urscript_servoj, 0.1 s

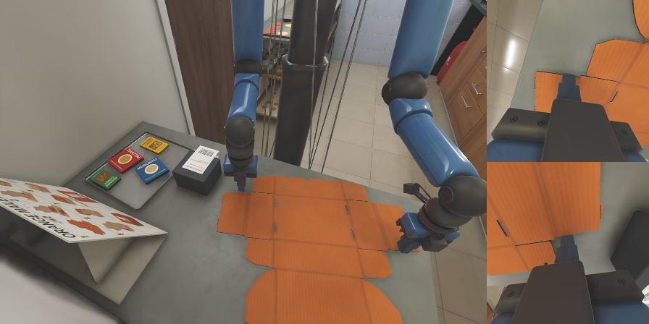R joints 1 -12 107 0 -95 1, 360 -221 37, 0 0 -100, -3 -100 0, 0. L joints -1 16 75 0 -90 -2, 533 209 37, 1 0 -100, -4 -100 0, 0. Torso joints 810. Base. Camera 791 -178 610, -68 -6 -73, -6 100 -2
servoj([0.0191, -0.2097, 1.8592, 0.0015, -1.6523, 0.0124]) # right
rq_move(255) # right
servoj([-0.0110, 0.2723, 1.3064, 0.0045, -1.5715, -0.0300]) # left
rq_move(255) # left
set_torso([0.810])
set_base([0.000, 0.000, 0.0000])

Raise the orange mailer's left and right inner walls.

servoj([0.1334, -0.1021, 1.8225, -0.0010, -1.7250, -0.1016]) # right
servoj([0.0780, 0.1699, 1.5103, 0.0039, -1.6753, -0.1190]) # left
set_base([0.000, 0.000, -0.0005])
